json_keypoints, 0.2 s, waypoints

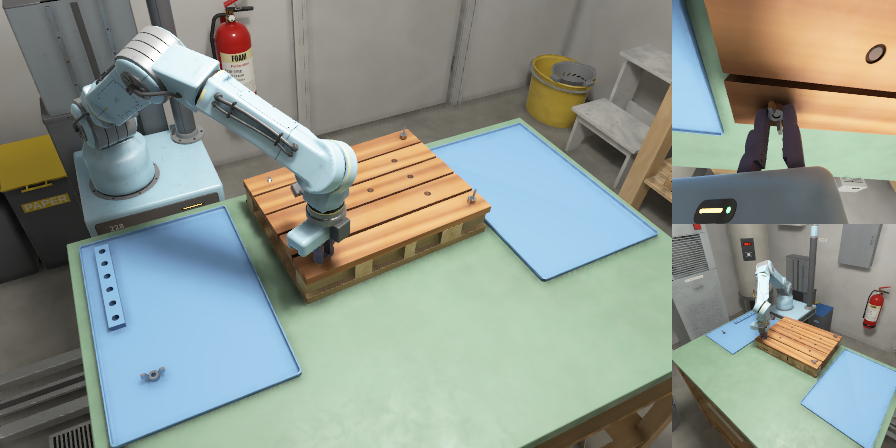R 601 309 93, 1 0 -100, -39 92 0, 16. Base. Camera 1233 39 821, -66 30 -69, 41 91 0
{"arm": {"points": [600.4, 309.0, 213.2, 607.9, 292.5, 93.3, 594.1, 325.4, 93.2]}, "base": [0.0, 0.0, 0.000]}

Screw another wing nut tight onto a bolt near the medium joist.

{"arm": {"points": [605.0, 309.2, 211.2, 604.3, 298.9, 91.2, 605.1, 320.1, 91.3]}}
